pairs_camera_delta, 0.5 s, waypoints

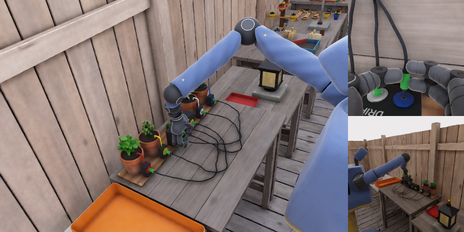R 61 134 1545, 25 70 67, -52 68 -51, 5, tips 0 -16 158, 15 9 160, -15 14 160. Base. Camera 1913, -12 -81 -58

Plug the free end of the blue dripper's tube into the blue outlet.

position x=-14 y=-3 z=+7 rotation rx=-0.1 ry=+0.2 rz=+0.0 grip=-5 thumb thumb_x=+0 thumb_y=+19 thumb_z=-12 index index_x=+0 index_y=-17 index_z=-10 middle middle_x=+0 middle_y=-16 middle_z=-9 | base forward=+0 left=+0 turn_left=+0.0
